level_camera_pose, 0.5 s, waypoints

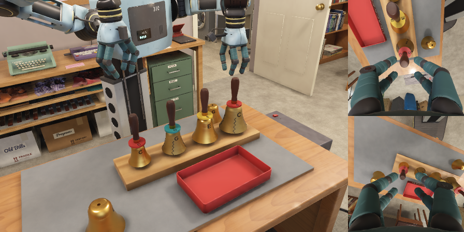R -170 250 726, 0 100 0, 67 0 74, 34, tips 19 -23 131, 19 27 131, -19 27 131, -19 -27 131. L 177 314 859, -1 100 0, -28 0 96, 33, tips 19 23 131, 19 -26 132, -19 -26 132, -19 26 132. Base. Camera 599, -3 49 87, 100 6 0
R457562431500600500567500574034t500500500i500500500m500500500r500500500 L544578465499600500472500596033t500500500i500500500m500500500r500500500 B500500500

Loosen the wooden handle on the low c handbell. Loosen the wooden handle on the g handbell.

R457562431500600500567500574013t500503500i500494500m500494500r500506500 L547580464499600500505500600025t500498500i500506500m500506500r500494500
